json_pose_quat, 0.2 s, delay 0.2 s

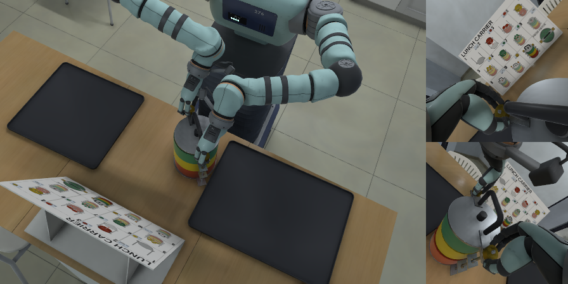R 521 -32 182, 0 0 -100, 99 -17 0, 22, tips 13 22 104, 20 57 106, 6 56 105. L 645 72 185, 0 0 -100, -100 4 0, 23, tips 12 -22 104, 20 -56 105, 5 -59 105. Base. Camera 1118 222 1125, -48 -13 -87, -40 91 8
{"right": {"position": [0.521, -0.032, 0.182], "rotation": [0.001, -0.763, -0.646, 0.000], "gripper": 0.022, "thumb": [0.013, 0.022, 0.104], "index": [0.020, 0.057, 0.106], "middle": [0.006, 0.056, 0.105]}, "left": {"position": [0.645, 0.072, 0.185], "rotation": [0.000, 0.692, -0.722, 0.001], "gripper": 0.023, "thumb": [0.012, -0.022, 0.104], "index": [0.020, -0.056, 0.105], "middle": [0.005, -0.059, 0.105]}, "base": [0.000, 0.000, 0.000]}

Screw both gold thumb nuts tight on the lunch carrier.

{"right": {"position": [0.521, -0.031, 0.182], "gripper": 0.004, "thumb": [0.016, 0.049, 0.094], "index": [0.018, 0.042, 0.100], "middle": [0.005, 0.044, 0.099]}, "left": {"position": [0.645, 0.073, 0.185], "rotation": [0.001, 0.615, -0.789, 0.000], "gripper": 0.004, "thumb": [0.014, -0.038, 0.100], "index": [0.019, -0.049, 0.103], "middle": [0.005, -0.052, 0.103]}}
